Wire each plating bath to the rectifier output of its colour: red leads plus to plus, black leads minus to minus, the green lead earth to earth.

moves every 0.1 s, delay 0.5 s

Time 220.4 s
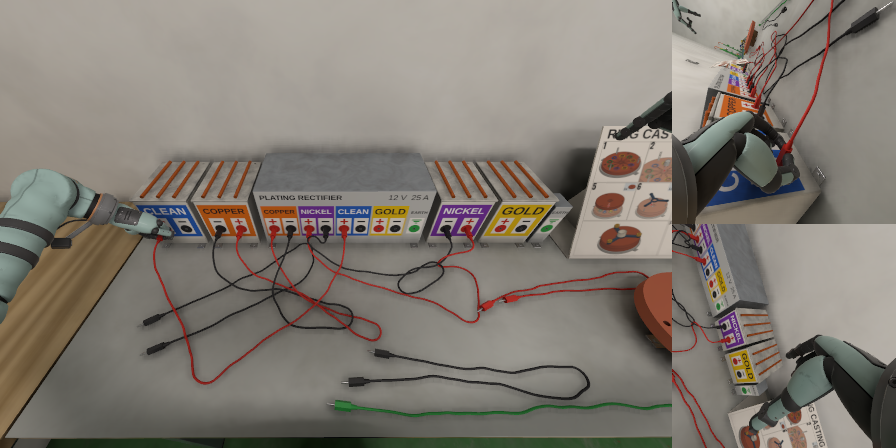C546 R602540323527596511464500593061t513489603i513589604m505537563e628522234 L397614353502594533400501504002t515471590i515452591m505462552e384577271 E500534

Lt501489495i503513491
L500499500t501488494i503514490
L500499503
L499499505t501485492i504516488m500500501
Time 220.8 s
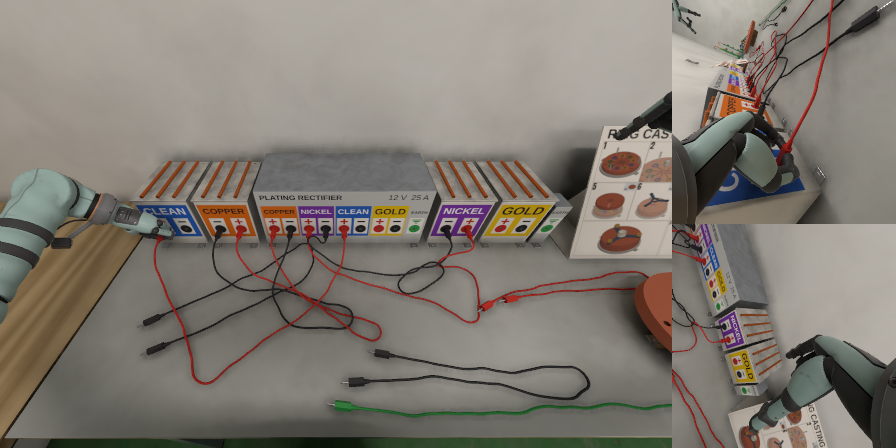C546 R602540323527596511464500593061t513489603i513589604m505537563e628522234 L397614354502594533400501504001t515471590i516452591m505462553e384577271 E500534

L499499505t501482490i504518486
L500499506t502479488i505520483
L499499507t502477485i505522480
L499500507t503475483i506524478
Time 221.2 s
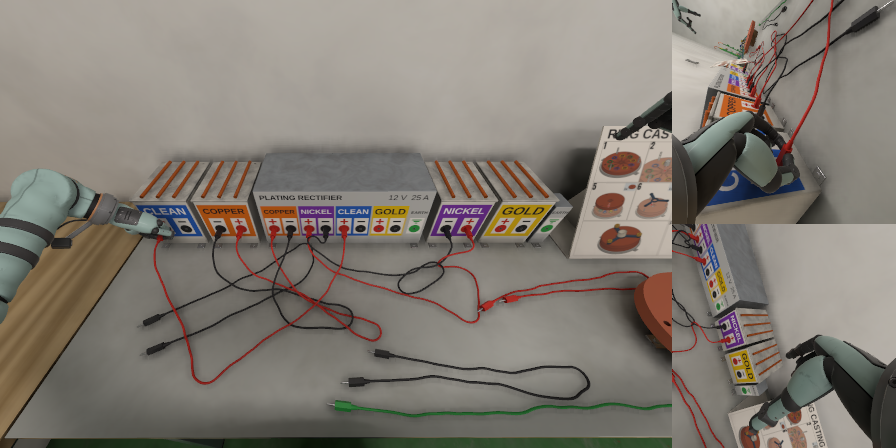C546 R602540323527596511464500593061t513489603i513589604m505537563e628522234 L397614354502594533400501504002t515471590i515452591m505462552e384577272 E500534

L499500508t504472478i506525477
L500500508
hold
Lt502474480
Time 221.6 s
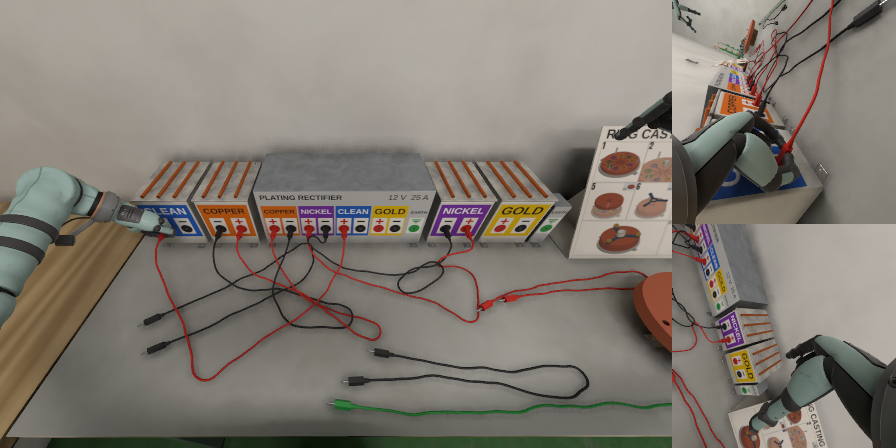C546 R602540323527596511464500593061t513489603i513589604m505537563e628522235 L397614356502594533400501504001t515471590i516452591m505462553e386577275 E500534

hold
hold
L501499501t500486492i503516490
L502499498t499500500i500501500
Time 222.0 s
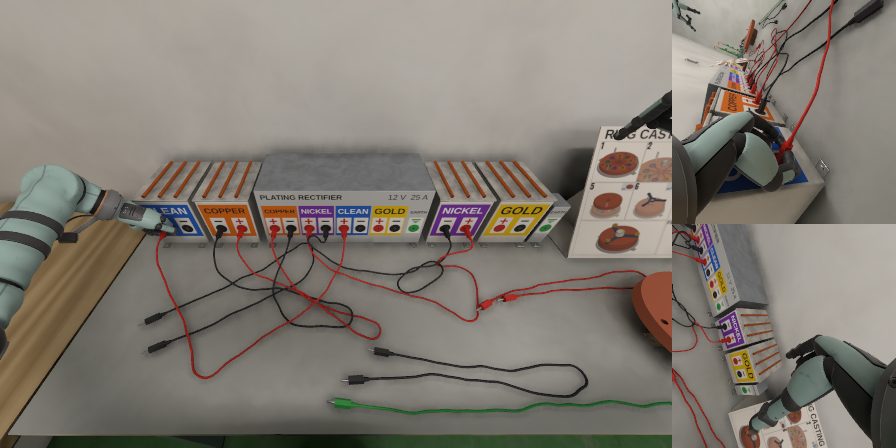C545 R602540324527596511464500593061t513489603i513589604m505537563e628522236 L397614358502594533400501504000t517469589i516451591m505462553e387576278 E500534

Lt500501500i500499500
Lt500501500
L501499499i500498500
Lt500501500i500498500
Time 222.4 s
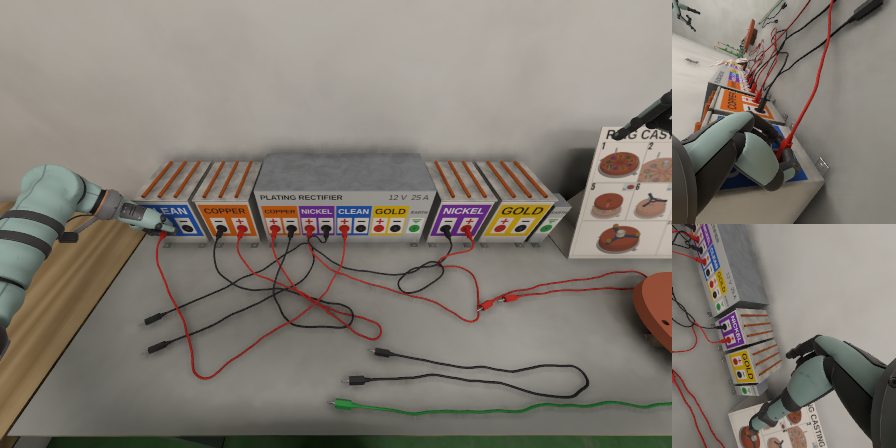C545 R602540324528596511464500593061t513489603i513589604m505537563e628522236 L397615358502594534400501504000t519468588i516451591m505462553e388576277 E500534

Lt500502500i500497500
hold
L500497498i500499500
L500488494
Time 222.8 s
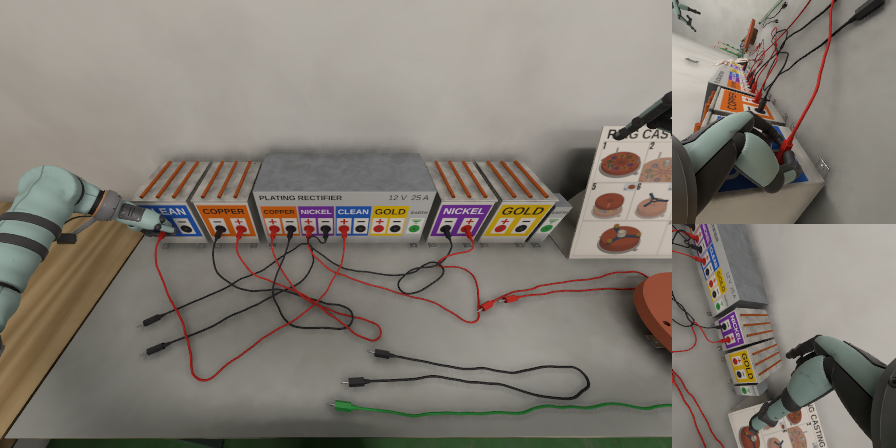C546 R602540323528596511464500593061t513489603i513589604m505537563e628522234 L397615357502594533400501504003t519472588i516449591m505462553e387577275 E500534

L500479488500499501500
L500476480500493501500t498500501i499499500m500501504
L502477475501486500500t497501502m500500505
L504484475501479500500m500500505
